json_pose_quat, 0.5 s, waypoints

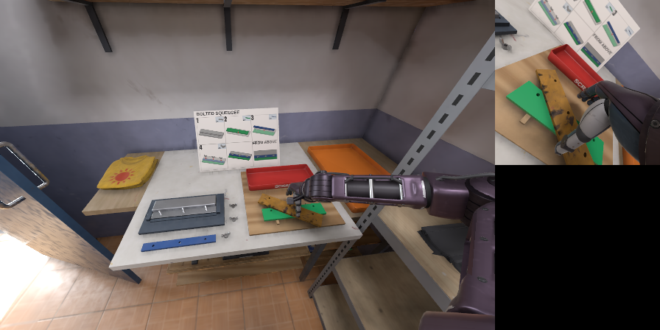R 494 -230 78, 0 0 -100, 100 0 0, 81, tips 13 -10 103, 17 87 105, 4 89 105, -11 88 103, -23 84 88. Base. Camera 136 -15 557, 78 -11 -62, -14 -99 0
{"arm": {"position": [0.494, -0.230, 0.078], "rotation": [0.001, -0.708, -0.706, 0.000], "gripper": 0.081, "thumb": [0.013, -0.010, 0.103], "index": [0.017, 0.087, 0.105], "middle": [0.004, 0.089, 0.105], "ring": [-0.011, 0.088, 0.103], "little": [-0.023, 0.084, 0.088]}, "base": [0.000, 0.000, 0.000]}

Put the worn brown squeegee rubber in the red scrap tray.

{"arm": {"position": [0.503, -0.225, 0.066], "rotation": [0.001, -0.800, -0.600, 0.000], "gripper": 0.066, "thumb": [0.012, 0.000, 0.105], "index": [0.017, 0.083, 0.105], "middle": [0.004, 0.078, 0.105], "ring": [-0.011, 0.078, 0.102], "little": [-0.023, 0.079, 0.090]}}
